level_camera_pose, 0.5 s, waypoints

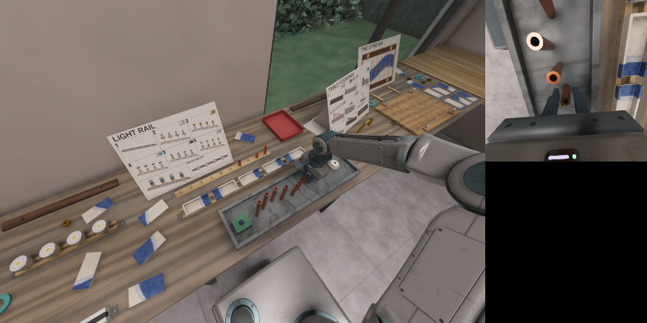R 278 654 382, 1 100 -1, -50 1 87, 26. Base. Head 60 54. Camera 717, 0 81 58, 100 0 0
R570664345501600499450501587026 B500500500 E500500

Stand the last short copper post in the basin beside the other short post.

R567652348501600500451500587026
